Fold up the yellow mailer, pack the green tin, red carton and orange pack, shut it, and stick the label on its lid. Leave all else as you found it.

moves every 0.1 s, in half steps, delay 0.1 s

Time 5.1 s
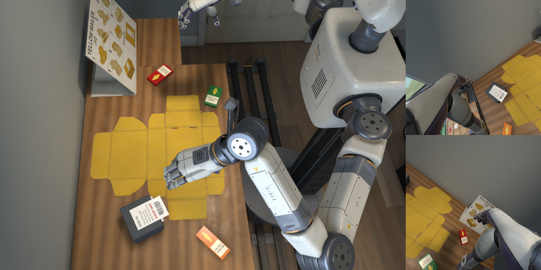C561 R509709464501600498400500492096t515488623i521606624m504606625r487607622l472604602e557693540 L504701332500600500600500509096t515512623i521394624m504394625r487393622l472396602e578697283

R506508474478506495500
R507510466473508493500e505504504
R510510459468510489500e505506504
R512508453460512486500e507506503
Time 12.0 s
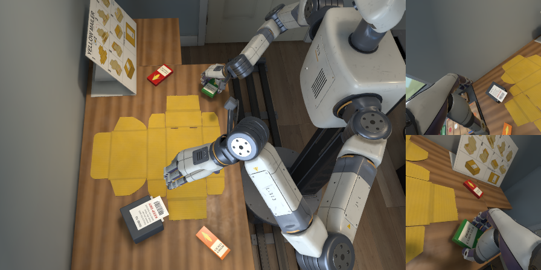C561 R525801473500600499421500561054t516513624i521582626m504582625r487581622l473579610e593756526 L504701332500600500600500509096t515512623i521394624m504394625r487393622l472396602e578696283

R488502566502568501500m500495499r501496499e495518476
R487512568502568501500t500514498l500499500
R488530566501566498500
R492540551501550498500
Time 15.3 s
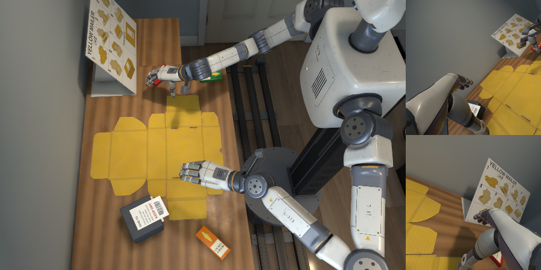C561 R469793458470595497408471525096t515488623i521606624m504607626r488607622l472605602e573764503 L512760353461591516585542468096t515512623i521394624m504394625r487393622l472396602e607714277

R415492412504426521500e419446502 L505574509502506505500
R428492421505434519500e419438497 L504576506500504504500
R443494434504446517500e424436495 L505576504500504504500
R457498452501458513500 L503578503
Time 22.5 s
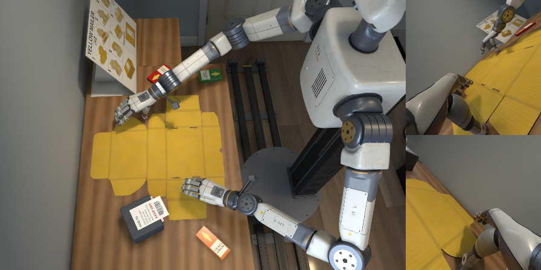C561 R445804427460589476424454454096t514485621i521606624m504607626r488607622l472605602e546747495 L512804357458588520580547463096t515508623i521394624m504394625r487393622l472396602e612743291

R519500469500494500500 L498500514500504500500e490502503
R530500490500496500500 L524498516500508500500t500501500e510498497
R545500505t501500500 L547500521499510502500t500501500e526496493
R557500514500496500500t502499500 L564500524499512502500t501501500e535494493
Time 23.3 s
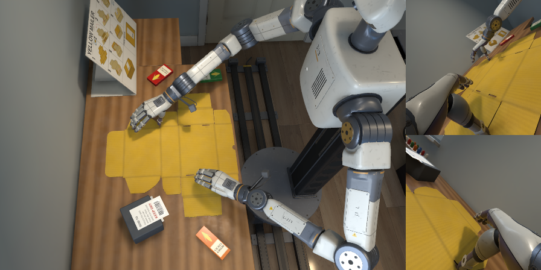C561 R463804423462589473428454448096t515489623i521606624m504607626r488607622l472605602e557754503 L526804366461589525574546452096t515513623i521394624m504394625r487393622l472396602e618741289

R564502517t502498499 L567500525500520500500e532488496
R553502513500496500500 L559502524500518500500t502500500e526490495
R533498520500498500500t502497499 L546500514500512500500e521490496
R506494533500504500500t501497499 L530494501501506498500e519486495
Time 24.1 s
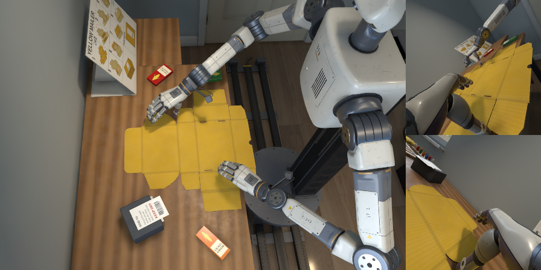C561 R476802433462588473429453448096t516486622i521606624m504607626r488607622l472605602e569755515 L545802371465588531566547441096t516512623i521394624m504394625r487393622l472396602e628736287

hold
R500500500
hold
R502486501t500507502i500491502m500489500r500490500l500492504 L500486500
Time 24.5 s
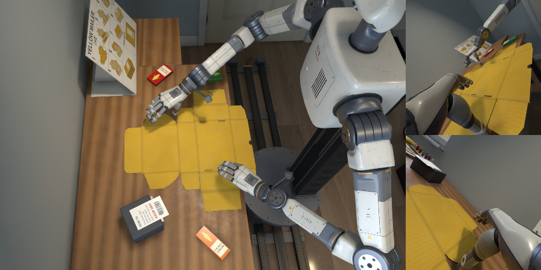C561 R476802432462588473428453448096t515487623i521606624m504607626r488607622l472605602e569755515 L545802371465588531566547441096t515512623i521394624m504394625r487393622l472396602e628736287

R506458500i500491502 L496456498502502501500
R527446496502500496500t499507501i500493500m500496499r500495500 L486442497506508502500
R567466490505502493500t499504500i500497499m500498499r500497500 L466456493510518506500
R609488482506502490500m500499500 L444474488516530509500
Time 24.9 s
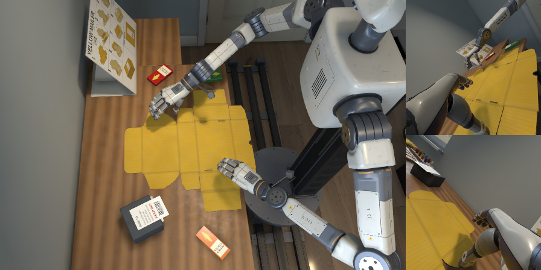C561 R480795432463589473428455448088t515494624i521596626m504598625r488599622l472597606e570754518 L543794371465587535563549440096t515512623i521394624m504394625r487393622l472396602e626731284

R643500476510502487500r500498500 L423482482521540511500
R664502474510500485500t500500499e583524514 L411482479525546512500
R681504470511502483500t500501500l501498501e589524508 L404484476527548513500
R681506470511502483500e590524497 L407486475525548512500
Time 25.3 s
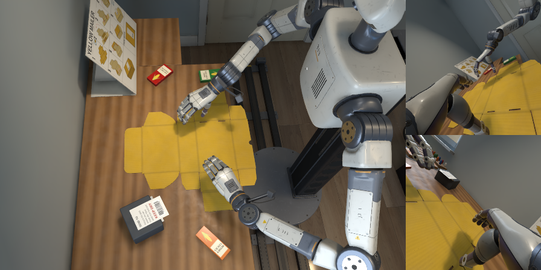C561 R511794427472594480423465446085t515496624i521596625m504596625r488597622l472597606e585759521 L527790368472577557540563433096t515512623i521394624m504394625r487393622l472396602e614734284

R672506470510502485500e589524488 L411488475525546512500
R643506476510500487500l500501500e580518485 L425492478521540511500
R611506482507500488500e562514484 L442494483516530509500
R574520489506500491500l499502499e545508490 L463512489509520506500
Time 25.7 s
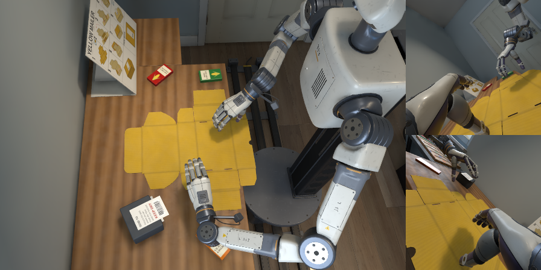C561 R544795422481597487420477445084t515497625i521596625m504596625r488597622l473596607e603763519 L510787363486564576513577437096t515512623i521394624m504394625r487393622l472396602e592744296

R535548495e528504494 L484548496504510502500
R510558496e517500496 L496558498
R503536499e507500499 L500536500
hold
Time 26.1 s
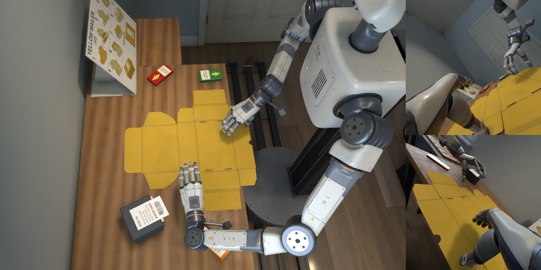C561 R551804421483598489419480445084t515497625i521596625m504596625r488597622l473594607e610764517 L507794363490561578508579439096t515512623i521394624m504394625r487393622l472396602e582748305

hold
hold
R499522502495500507500 L502510501
R500542504491500511500 L504518502
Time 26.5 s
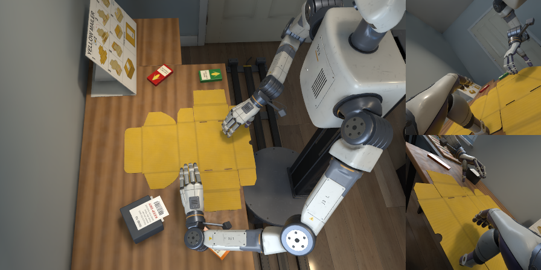C561 R551804421483598488419479445084t515497625i521596625m504596625r488597622l473594607e611764517 L507795363490562578508579439096t515512623i521394624m504394625r487393622l472396602e582749305

R506540507489500517500 L504514506
R506524507488500519500 L502506512
R506514502492500514500 L498504532
R502512501498500504500 L496502548
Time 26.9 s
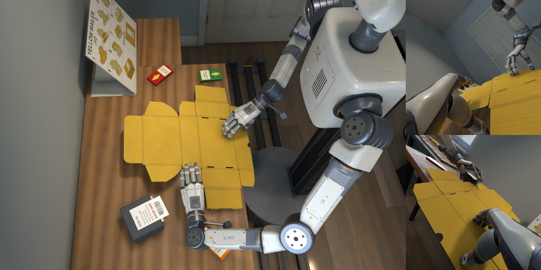C561 R551810422472594481422466447083t514499625i521596625m504597625r488597622l473594607e619763518 L508797364490562578508579439096t515512623i521394624m504394625r487393622l472396602e582750306

R496508498503500493500 L491500548
R490506498512500481500t502499499 L488498534
R485504494525502465500m500499500 L487490523
R484502491534500449500 L484482517
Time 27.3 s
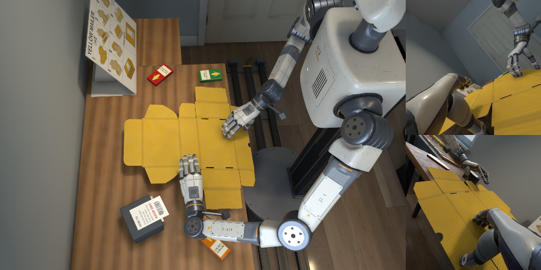C561 R551810422479597486420475446084t516497624i521596625m504596625r488597622l473594607e617763518 L507797373490562578508579439096t515514622i521394624m504394625r487393622l472396602e581751309

R490500494533498451500 L484474517
R495498496524498462500m501500501 L488470525t500498501
R503504499515498478500t499501501 L490472541
R504508502507498488500i500500501m501501502 L492478557
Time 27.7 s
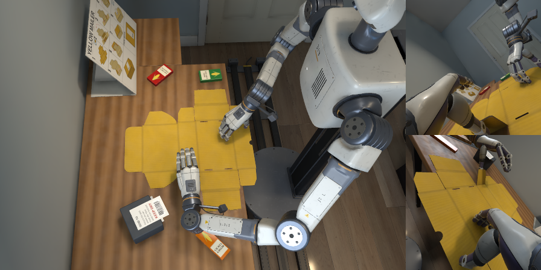C561 R549809421507600505417508445083t516497624i521596625m504595624r488597622l473594607e600769509 L504792378490562578508579439096t515513623i521394624m504394625r487393622l472396602e579750309

R506512502m501501502 L492494568t500498501
L492510568t500497501
L493530560
Rm501501502 L494542547
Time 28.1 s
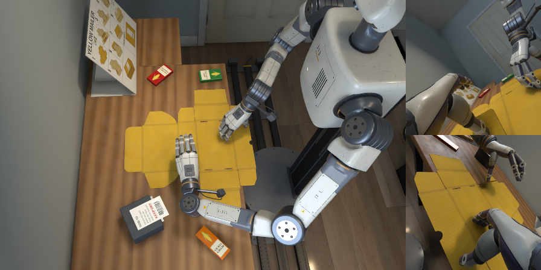C561 R549808421508600505417509444084t515497625i521596626m504596625r488597622l473594607e598769508 L503792391490562578508578439096t515513623i521394624m504394625r487393622l472396602e577752313

L497536529
Rm502501502 L497520512
L499502497
L501486487t499500500
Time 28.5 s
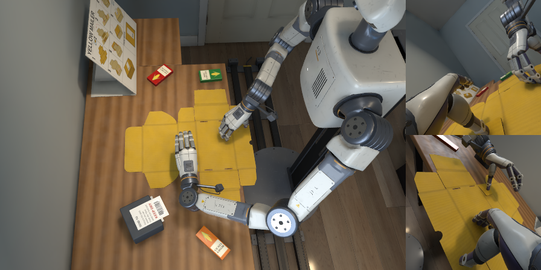C561 R549808421508600505417509444083t515497625i521596626m504595625r488597622l473594607e598769508 L502797396490562578508579439096t516511624i521394624m504394625r487393622l472396602e575755319

Rm502502502 L501462466
L504446443
Rm501502502 L510454418t500501500
L517470404t500501500e534478449
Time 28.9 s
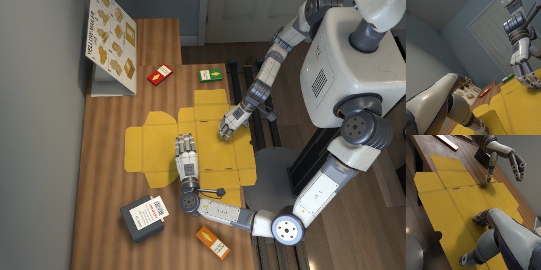C561 R549808421507600505417509444083t515497625i521596626m504595625r488597622l473594607e598769508 L503789388490562578508578439096t515511623i521394624m504394625r487393622l472396602e577752313

L535488398
L545496404t500501500
Rm501503501 L533498440
L513500477
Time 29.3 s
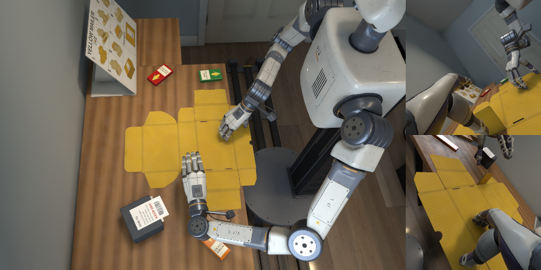C561 R549808421507600505417509445083t515497625i521596626m504595626r488597622l473594607e598769508 L510786368490562578508579439096t515512623i521394624m504394625r487393622l472396602e586747301

hold
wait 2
Rm501503501
hold
L496502498
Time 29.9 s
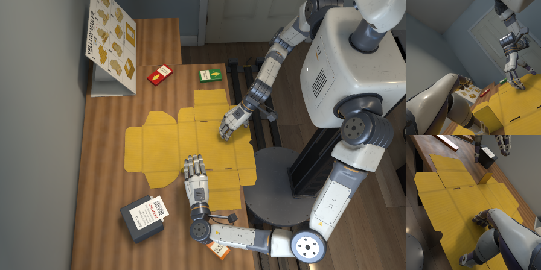C561 R550808421507600505417509445084t515497625i521596626m504596625r488597622l473594607e598769508 L511786367490562578508579439096t515512623i521394624m504394625r487393622l472396602e587747300

hold
hold
hold
L558504489500488500500
L618506481500476500500
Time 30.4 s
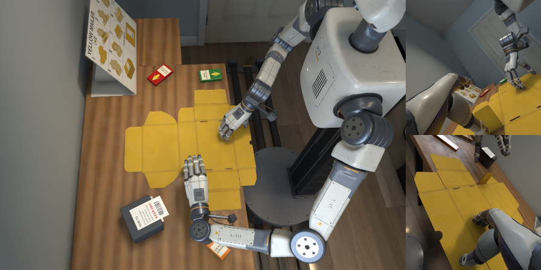C561 R550808421508600505417509444084t515497625i521596626m504596625r488597622l473594607e598769508 L511786367490562578508579439096t515512623i521394624m504394625r487393622l472396602e587747300

Rm501504502 L645508479500472500500
L631508486502476501500
L611516491500480500500
L592520496500484500500
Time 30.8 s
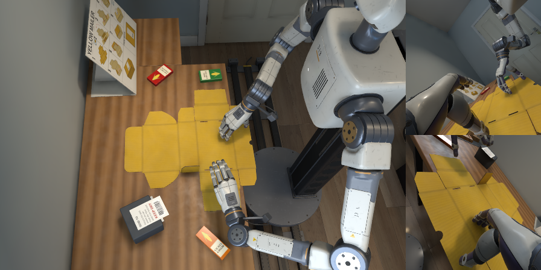C561 R550808421507600505417509445084t515498625i521596626m503596625r488597622l473594607e598769508 L536788363476562575518579441096t515512623i521394624m504394625r487393622l472396602e615739288

Rm502504501 L578524499501488498500
L565530500
L549556507502498501500
L535582514
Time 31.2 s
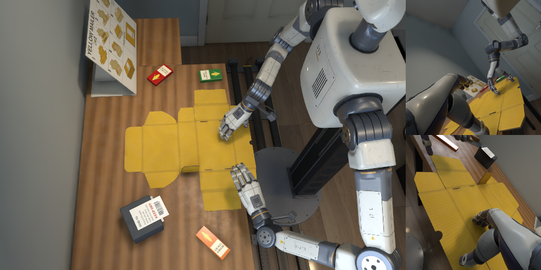C561 R550808421507600505417509445084t515498625i521596626m504596626r488597622l473594607e598769508 L553792363470562572524578443096t515512623i521394624m504394625r487393622l472396602e628733285

L523578529
L510556539
L499528551
L494504558
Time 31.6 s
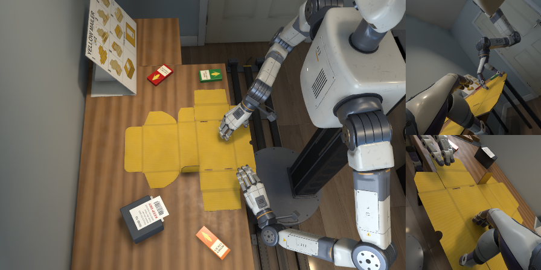C561 R550808421507600505417509445084t515498625i521596626m504596625r488597622l473594607e598769508 L559807368469561573524579444096t515512623i521394624m504394625r487393622l472396602e630743292

L495472543
Rm501504501 L497448523
L496436516
L494438521t501498501
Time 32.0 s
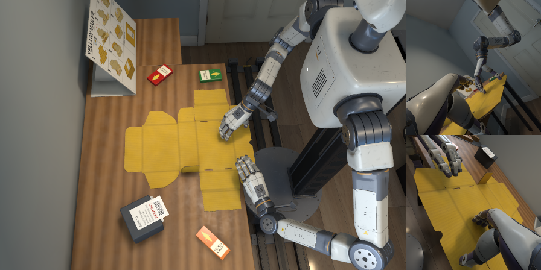C561 R550808421507600505417509445084t515498625i521596626m504596625r488597622l473594607e598769508 L558803377469562572524579443096t514514622i521394624m504394625r487393622l472396602e630744292

L493448534t501498501
R504514500 L495462545t501498501
L494476558t501498501
L493490564
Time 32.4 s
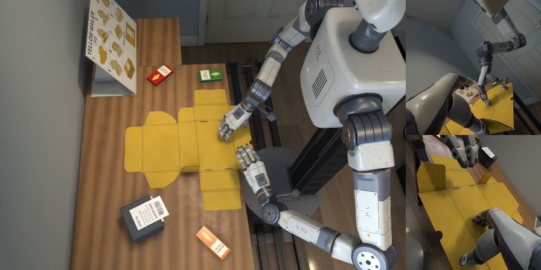C561 R550808421507600505417509445084t515498625i521596626m504596625r488597622l473594607e598769508 L557792383469562573524579443096t515513623i521394624m504394625r487393622l472396602e629741290

L493508566
L492524562t501498501
L494536547t502497501
L496540531
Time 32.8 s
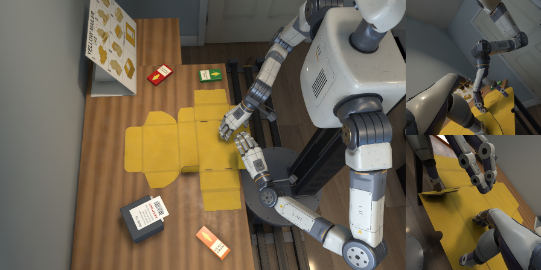C561 R550808421508600505417509445084t515498625i521596626m504596625r488597622l473594607e598769508 L556793397469562573524579443096t515513623i521394624m504394625r487393622l472396602e626749295

L498530516
L498510504
L499482487
Rm502504501 L500458472t502501500
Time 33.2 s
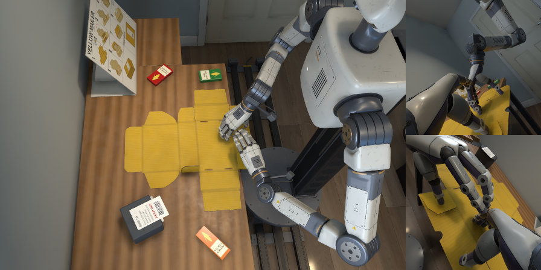C561 R550808421507600505417509445084t515498625i521596626m504596625r488597622l473594607e598769508 L556797401469562572524579443096t516510624i521394624m504394625r487393622l472396602e625753299

L502450447t501502499
L506456421t499502499
L507466403
L507474403e525432460
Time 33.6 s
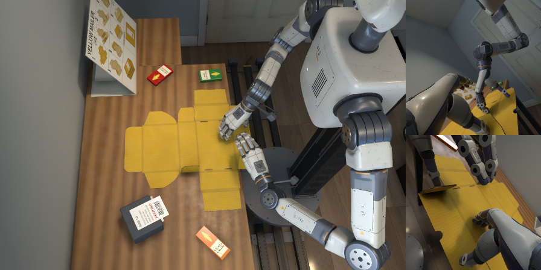C561 R550808421508600505417509445084t515498625i521596626m504596625r488597622l473594607e598769508 L557789390469562572524579443096t517511623i521394624m504394625r487393622l472396602e627743291

L502486436t499501500
L499496476
hold
hold
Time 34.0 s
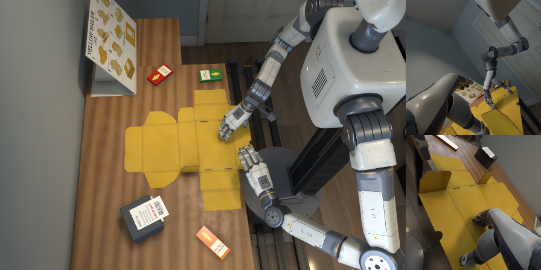C561 R550808421508600505417509445084t515498625i521596626m504596625r488597622l473594607e598769508 L558785377469561573524579443096t515513623i521394624m504394625r487393622l472396602e631734286

hold
hold
L477502461500516500500
L454504421500530500500
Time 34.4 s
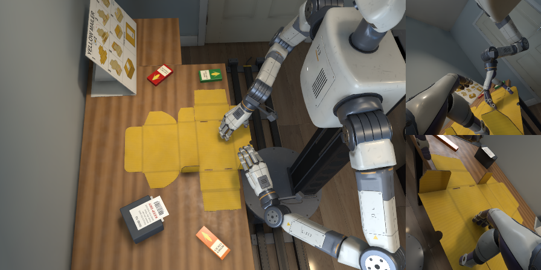C561 R550808421508600505417509445084t515498625i521596626m504596625r488597622l473594607e598769508 L558785377469561573524579443096t515512623i521394624m504394625r487393622l472396602e630734286

R503514499503500493500 L437508401498534499500
L434512408499530497500
L432512418501522498500
R506514502502498494500 L425516424500514500500
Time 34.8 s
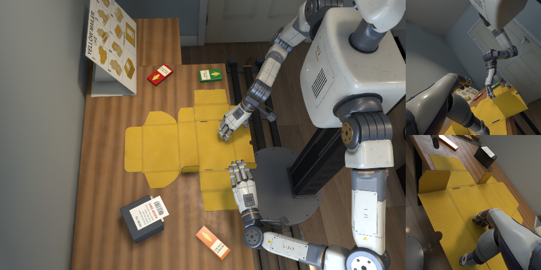C561 R549808421508600505417509445083t515498625i521596626m504596625r488597622l473594607e598769508 L547786360485562577511579439096t515512623i521394624m504394625r487393622l472396602e618734284

R506516502496498505500e509494515 L415532429
R507518503489500517500e530488532 L406544434498502499500
R509520506480500529500 L426546455
R510516506472500538500 L453540477
